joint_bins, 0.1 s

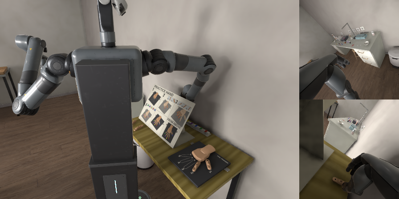R joints 27 86 -81 86 7 10 72, 480 -461 80, -1 1 -100, 93 36 -1, 32, tips 17 22 124, 26 71 125, 6 71 124, -13 40 67. L joints -6 42 46 140 63 -110 9, 374 450 440, 0 0 -100, -100 0 0, 96, tips 17 13 122, 29 -106 123, 6 -107 125, -18 -107 121. Torso joints 809. Base. Camera -716 -105 716, 91 -9 -42, -10 -99 0

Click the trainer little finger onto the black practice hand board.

126 119 128 118 130 129 125 85 128 128 128 128 128 128 128 128 128 128 128 128 128 128 128 128 128 128 128 255 128 128 128 128 128 128 128 128 128 128 128 128 128 128 128 128
